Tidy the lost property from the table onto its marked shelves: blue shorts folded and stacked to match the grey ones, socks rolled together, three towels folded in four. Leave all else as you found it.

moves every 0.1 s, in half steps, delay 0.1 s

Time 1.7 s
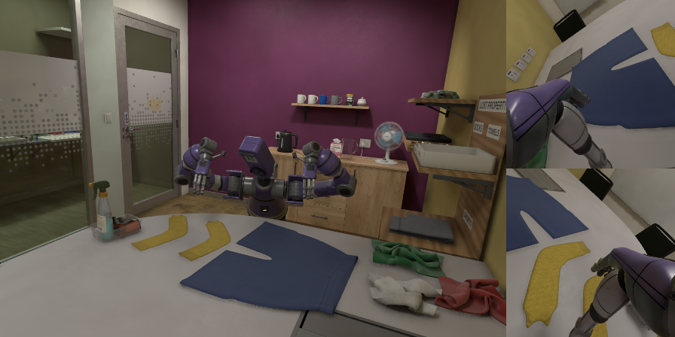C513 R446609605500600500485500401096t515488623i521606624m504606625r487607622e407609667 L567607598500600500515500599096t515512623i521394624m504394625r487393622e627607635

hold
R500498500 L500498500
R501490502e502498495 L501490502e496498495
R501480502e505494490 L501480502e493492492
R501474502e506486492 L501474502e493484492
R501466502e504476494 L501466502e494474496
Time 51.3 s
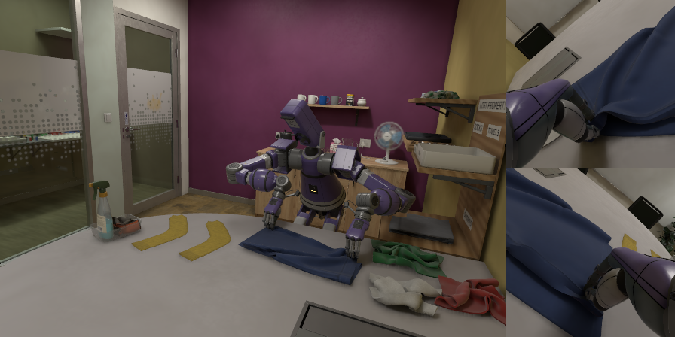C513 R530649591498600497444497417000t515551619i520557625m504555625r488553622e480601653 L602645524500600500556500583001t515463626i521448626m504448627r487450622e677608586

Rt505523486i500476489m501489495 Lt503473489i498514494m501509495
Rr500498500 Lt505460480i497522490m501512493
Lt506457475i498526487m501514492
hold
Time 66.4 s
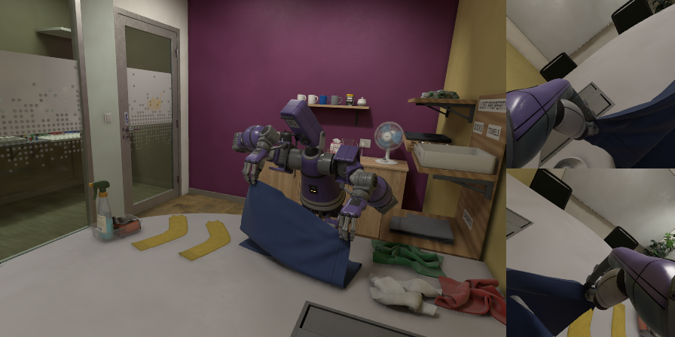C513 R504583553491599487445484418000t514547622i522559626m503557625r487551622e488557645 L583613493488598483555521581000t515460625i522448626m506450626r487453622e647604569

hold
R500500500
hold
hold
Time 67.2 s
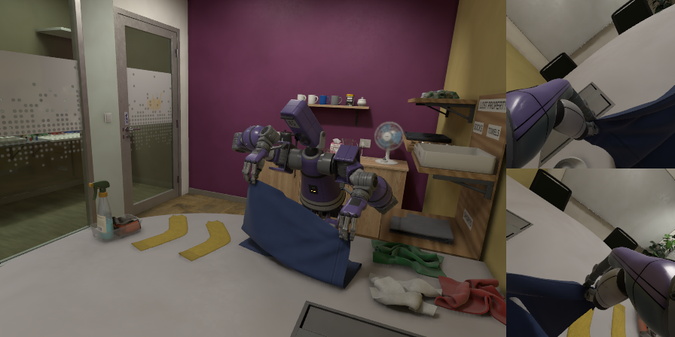C513 R504583553490598486445483418000t515547622i524558626m503557625r487551622e488558645 L583612493488598483555521581000t515460625i522448626m506450626r487453622e647604569

hold
hold
hold
hold
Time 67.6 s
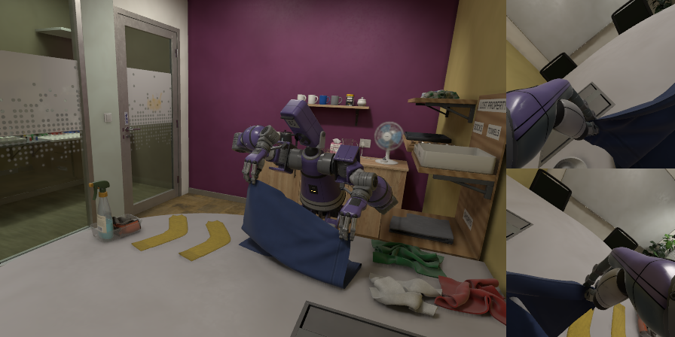C513 R504583553490598486445483418000t515547622i524558626m503557625r487551622e488558645 L583612493488598483555521581000t515460625i522448626m506450626r487453622e647604569

hold
hold
hold
hold
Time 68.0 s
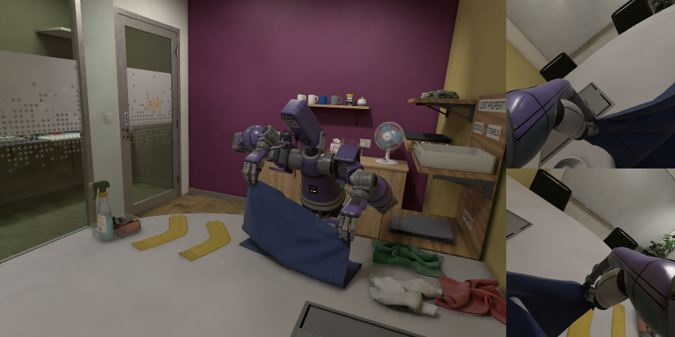C513 R504583553490598486445483418000t515547622i524558626m503557625r487551622e488558645 L583612493488598483555521581000t515460625i522448626m506450626r487453622e647604569

hold
hold
hold
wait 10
R493520486 L495506491
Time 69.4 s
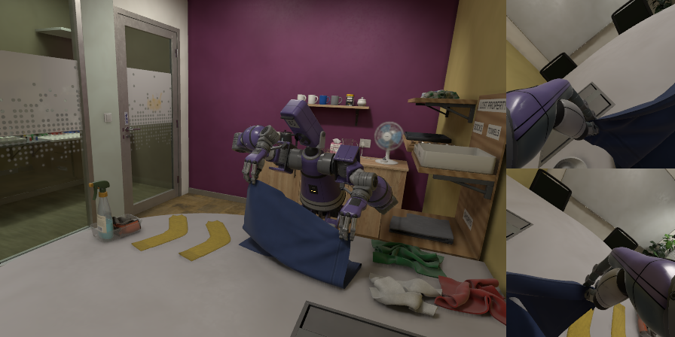C513 R504583553490598486445483418000t515547622i524558626m503557625r487551622e488558645 L583612493488598483555521581000t515460625i522448626m506450626r487453622e647604569

R484540474 L490512484
R480550467 L486516479
R480548469 L486516479
R481548471 L487516481
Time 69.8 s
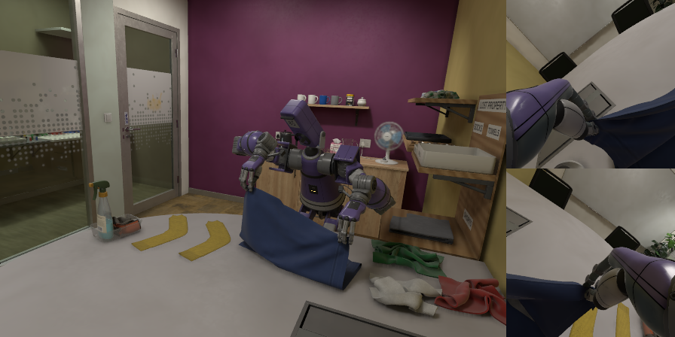C513 R501591547490599486445483418000t515547622i524558626m503557625r487551622e488561643 L580615490488598483555521581000t515460625i522448626m506450626r487453622e645605569

R485548476 L490516484
R508540510e488514508 L504516505496500501500
R531530551e473502531 L520518527493500505500
R542522572 L529518541491500505500
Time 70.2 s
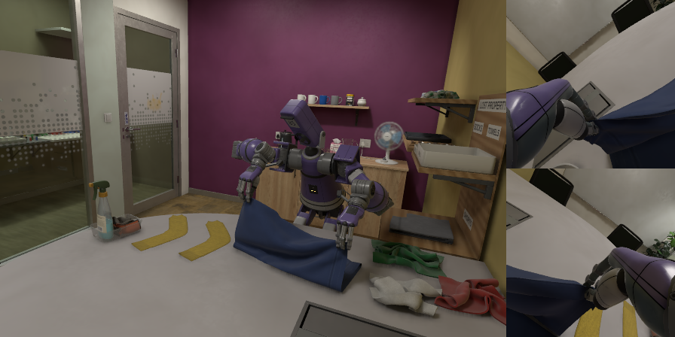C513 R500600546490598486445483418000t515547622i524558626m503557625r487551622e488567641 L580619489487597482555522581000t515460625i522448626m506450626r487453622e643606569

R543526574 L529522541491500505500
R540534566 L525522536493500505500e559514530
R537544563 L523526534495500504500e555508529
R535544558 L522524532497500503500
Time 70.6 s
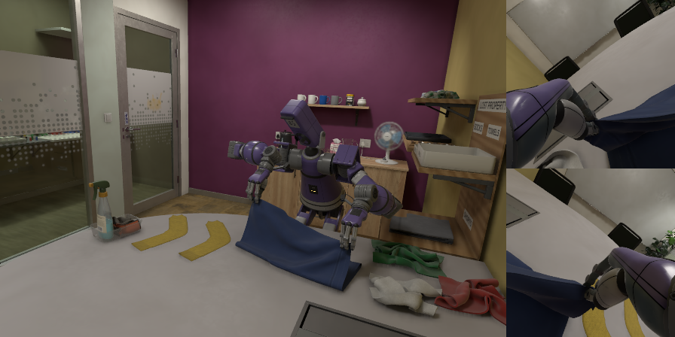C513 R509606561490598485445482418000t515547622i524558626m503557625r487551622e482568649 L586623497484596476553529579000t515460625i522448626m506450626r487453622e656611575

R535546556 L522526532497500503500
R535546556e493512509 L522526532495500504500
R533546556 L522526532495500504500
R531544551502500499500 L521524529497502503500
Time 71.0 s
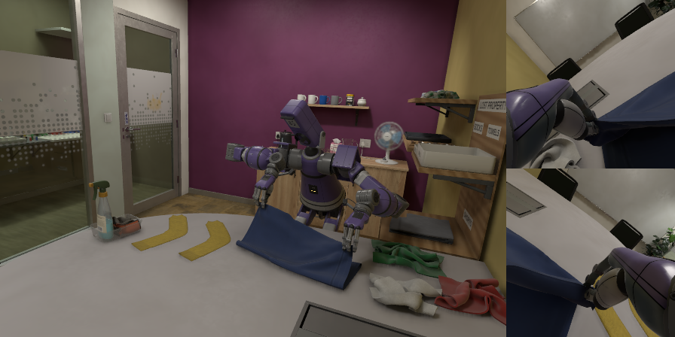C513 R517616573490598485445482419000t515547622i524558626m503557625r487551622e479571652 L590629504481594472552534578000t515460625i522448626m506450626r487453622e667613581

R526544544 L518526526
R524544538504500499500 L514526523498500501500
R524544538 L516526522496500501500
R525542540 L516526522
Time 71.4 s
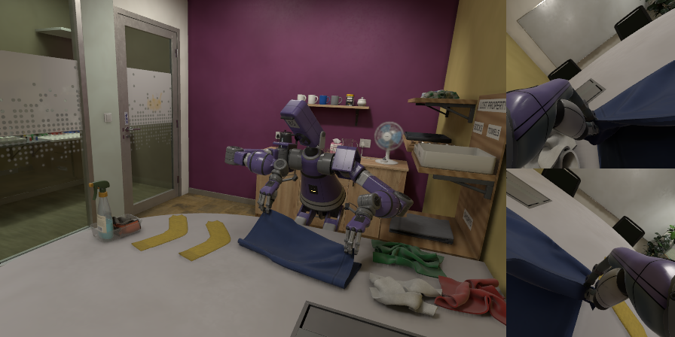C513 R523626582491599486445483418000t515547622i524558626m503557625r487551622e478576653 L594634509480593470552536577000t515460625i522448626m506450626r487453622e674613586

R525542540502500499500e502516495 L516526522499500503500
R524548538504500499500 L514526523
R523556536 L514530523
R521558535504500499500 L514530521
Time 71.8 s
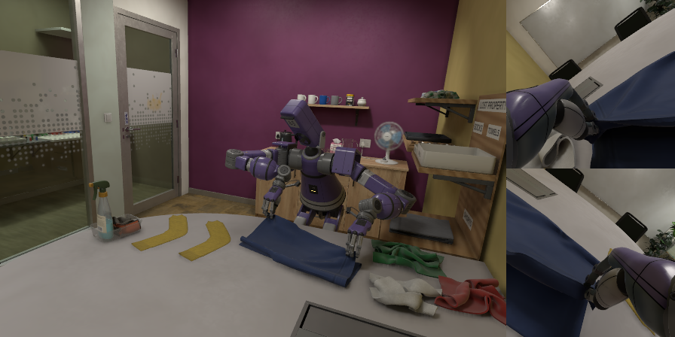C513 R528636591491599487445485418000t515547622i524558626m503557625r487551622e479581651 L597640514479593469552538577000t515460625i522448626m506450626r487453622e680612591

R520554533 L513528519
R514534523 L508516512
hold
hold
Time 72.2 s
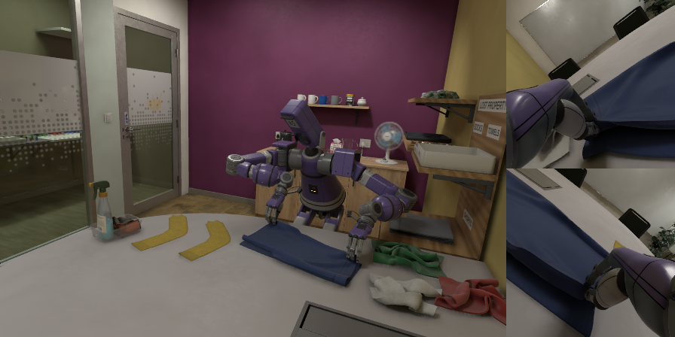C513 R531645596492599489445486418000t515547622i524558626m503557625r487551622e480588650 L600644517479593469552538577000t515460625i522448626m506450626r487453622e683611595

hold
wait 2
R501506504 L501504504
R503510508t505530482 L504506505t506459477
R504506505499500498500t504521489i496481492m502491496r500502500 L504504505t504469484i498519491m499509494r500498500
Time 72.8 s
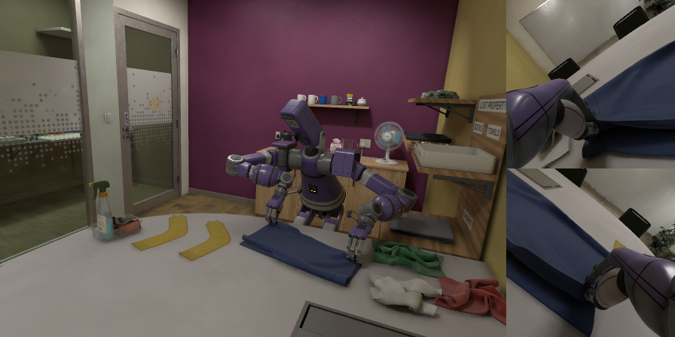C513 R532646597492599489445486418000t515547622i524558626m503557625r487551622e480589650 L600645518479593469552537577000t515460625i522448626m506450626r487453622e684611595

R503500503t501504498i497492496m501497498r500505500e503492497 L503502503t501485494i499509496m499503497r500496500
Rt500487502i498503499m501505500r500511500e501492497 L501500504t500503499i500492500m499493499r500489500
R501498502t500489503i498499499m501501500r500506500 Lt501500500i500500499m499497500r500495500
R501500504t500483503i498505500m501507501r500508500 L503498503t500505500i499495499m499492500r500493500
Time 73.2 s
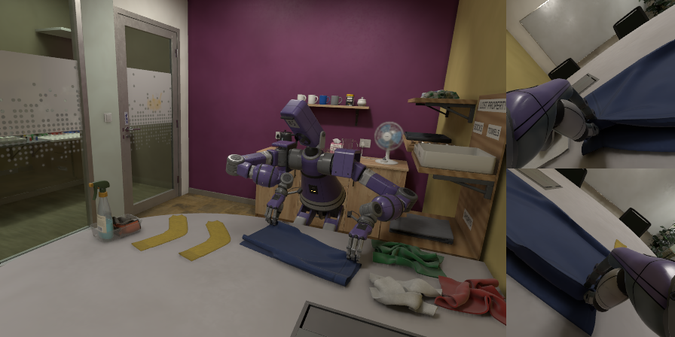C513 R532646597493599488445486418003t515540623i522559625m504559625r487558621e480588650 L600645518479593469552537577000t515460624i521444626m504446625r487446622e684611596

R501498502t500492501i499503500m500503500r500503500 L503498503i500498499m500496500r500497500
R501498502t500492500i500508500m500508500r500508500 Lt500509500i500491499m500492500r500492500
R501498502t500500499i500501500m500501499r500501500 L501500502t500503500i500498500m500499500r500498500
Rt500496500i500506500m500505500r500506500 L501500504t500506500i500494501m500495500r500494500
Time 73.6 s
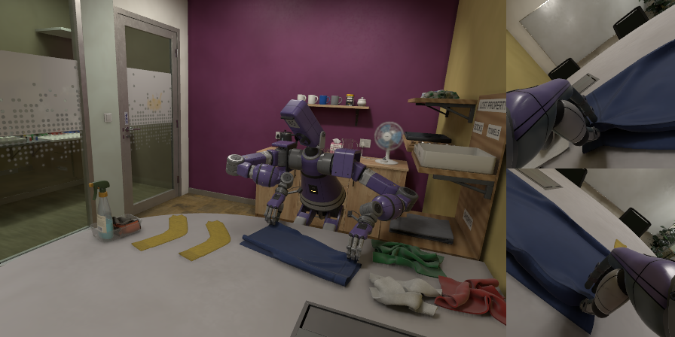C513 R532645598493599489445486418021t515528625i521565625m504565625r487565622e480588650 L601645519479593469552537577013t515467625i521439625m504439625r487439622e685610596

R501498502t500498500i500502500m500502500r500502500 L501498504t500502500i500498501m500498500r500497500
R501498502t500492500i500508500m500508500r500508500 Lt500508500i500492500m500492500r500492500
R501496502t500498500i500502500m500502500r500502500 L503498501t500501500i500499500m500498500r500498500
R500482500502498499500t500494500i500506500m500506500r500506500 L503484503505502496500t500506500i500494500m500494500r500494500
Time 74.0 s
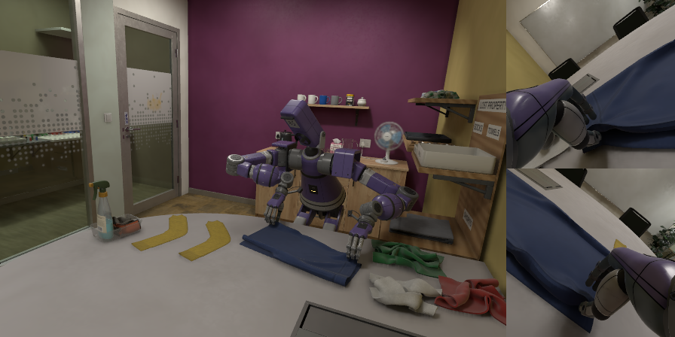C513 R533645598493599489445486418031t515524624i521570625m504570625r487571622e480588650 L601645519479593469552537577024t515473625i521434625m504434625r487433622e686609596

R500464500504496499500t500498500i500502500m500502500r500502500 L503466503508504493500t500501500i500499500m500498500r500498500
R500456500504494499500t500492500i500507500m500507500r500507500 L501456504510506492500t500507500i500493500m500493500r500493500
R500456500504494499500t500498500i500502500m500502500r500502500 L501456504511506494500t500501500i500499500m500499500r500499500
R499456498503494497500t500494500i500506500m500506500r500506500e492466513 L503458501511506494500t500506500i500494500m500494500r500495500
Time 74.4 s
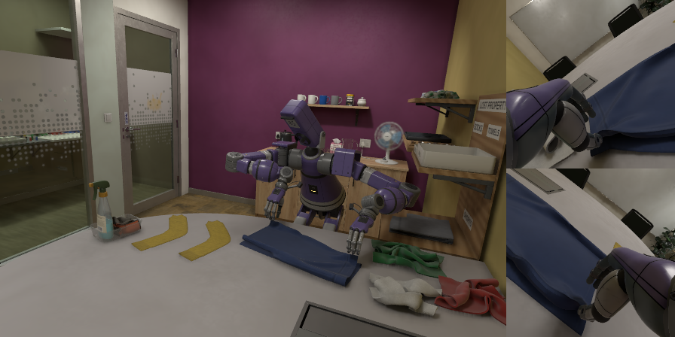C513 R533638598494599490447489416042t515518624i521575625m504575625r487576622e479585651 L602638520482595475556531577032t515477625i521429626m504429625r487428622e686603594

R501458496503492497500t500498500i500502500m500502500r500502500e492466513 L503458503510508492500t500502500i500499500m500499500r500499500
R501466491504484499500t500493500i500507500m500507500r500507500 L499464509508516493500t500507500i500493500m500493500r500493500
R505472485504476499500t500498500i500501500m500501500r500501500 L495470515506524492500t500502500i500499500m500499500r500499500
R507472483504474499500t500495500i500505500m500505500r500505500 L493472517504526492500t500506500i500494500m500494500r500494500
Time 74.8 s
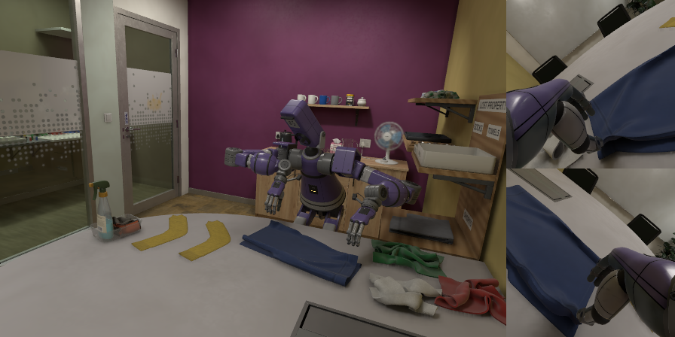C513 R533630597496600493455492411052t515513624i521581625m504581625r487581622e477578654 L602630522485597483564523573042t515481625i521424626m504424625r487424622e685599591

R507472483502474499500t500498500i500502500m500502500r500502500 L494474519504526492500t501502500i500499500m500499500r500499500
R507474483502474499500t500496500i500504500m500504500r500504500 L494474519504528494500t501507500i500493500m500494500r500493500
R507474483502474499500i500502500m500502500r500502500 L493474517504528494500t500502500i500499500m500499500r500499500
R505474483504472499500i500502500m500502500r500502500 L493474517504526492500t500506500i500494500m500494500r500494500
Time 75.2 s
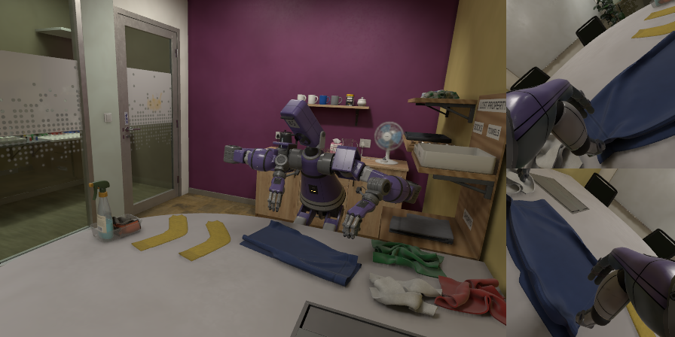C513 R535624593498600494473494404059t514510625i521584625m504584625r487585622e476575657 L601624526488599488579517559051t515486625i521420626m504420625r487419622e684598589

R507474483504472499500t501498500i500502500m500502500r500502500e496484512 L493474517504526492500t500502500i500498500m500498500r500498500
R507474483502474499500e500484506 L495474517504526492500t500505500i500495500m500495500r500495500
R507474483502474499500t500498500m500502500e501486504 L493474517506526494500t500502500i500498500m500498500r500498500
R507474483502474499500i500501500m500501500 L494474519506526492500t500503500i500497500m500497500r500497500
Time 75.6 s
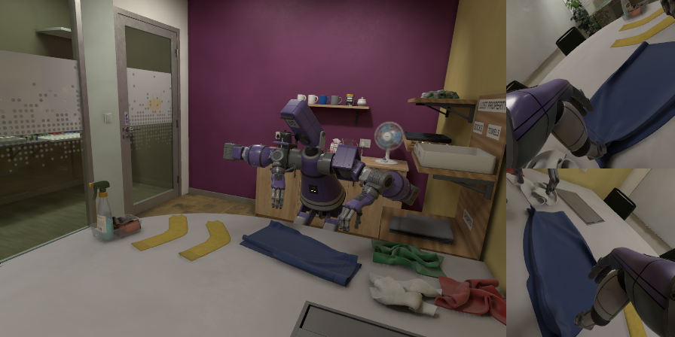C513 R536618590499600496494496400063t515508625i521586625m504586625r487587622e475572659 L600618530492599493590511543060t515491625i521416626m504416625r487415622e680599586

R505474483502474499500t500498500i500501500m500501500r500501500 L494474519504526492500t500503500i500497500m500497500r500497500
R507474483504474499500t500499500i500501500 L493474517504526492500
R507474483504474499500t500499500i500501500m500501500r500502500 L493474517504526492500
R507474483502474499500t500499500i500501500m500501500 L493474517506526492500
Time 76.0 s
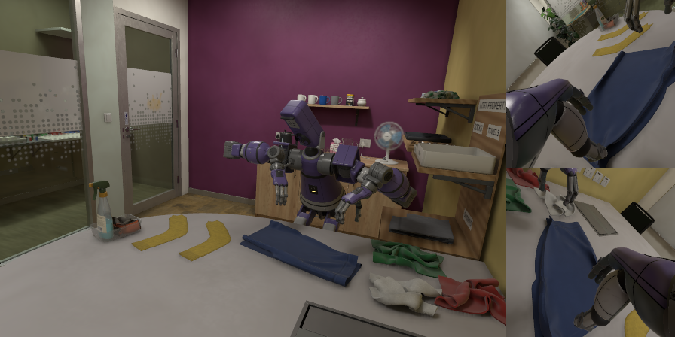C513 R537612586500600499513499401065t515506625i521587625m504587625r487587622e476570659 L598613534496600497597504524066t515494625i521413626m504413625r487412622e674600581

R507476483502476499500 L495476517504524494500
R505484490502484499500 L496484512503516497500
hold
L500500500
